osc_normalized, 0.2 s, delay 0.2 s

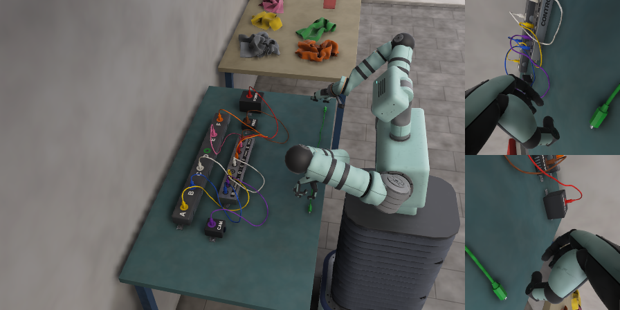R 343 -519 940, 2 -50 -86, 100 0 3, 12, tips 14 22 90, 14 57 91, 5 37 62. L 345 103 935, 3 52 -85, -100 -1 -4, 11, tips 14 -22 90, 14 -57 92, 5 -36 62. Base. Camera 278 1260 2275, 20 -69 -69, -97 -23 -5

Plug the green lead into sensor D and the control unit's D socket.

[-0.033, -0.059, -0.073, -0.025, 0.001, 0.003, 0.71, 0.000, 0.000, 0.000, 0.000, 0.000, 0.000, 0.000, 0.000, 0.000, -0.038, -0.025, -0.059, 0.016, 0.004, -0.004, 0.72, 0.000, 0.000, 0.000, 0.000, 0.000, 0.000, 0.000, 0.000, 0.000, 0.000, 0.000, 0.000]
